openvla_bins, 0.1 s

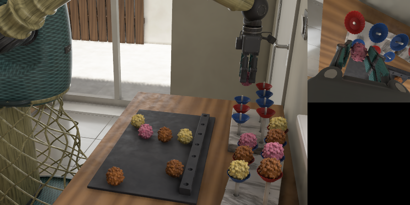R 328 -97 1317, 0 91 41, -16 40 -90, 47. Base. Camera 627, 0 -92 -40

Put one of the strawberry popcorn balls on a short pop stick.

130 129 129 128 128 128 103 128 128 128
